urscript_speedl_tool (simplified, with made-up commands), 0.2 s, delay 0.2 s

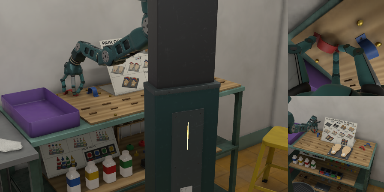R -366 601 1860, 0 100 0, 91 0 -42, 49, tips 0 -67 152, 13 8 152, -14 8 152. Base. Camera 636, 0 32 95, 100 1 0

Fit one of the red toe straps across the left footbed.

speedl(in_tool([0.000, 0.000, 0.000, 0.00, 0.00, 0.00]), a=5)
rq_move(192)
set_thumb([0.000, 0.046, 0.000])
set_index([-0.025, -0.016, -0.001])
set_middle([0.022, -0.012, 0.004])
set_base([0.000, 0.000, 0.00])
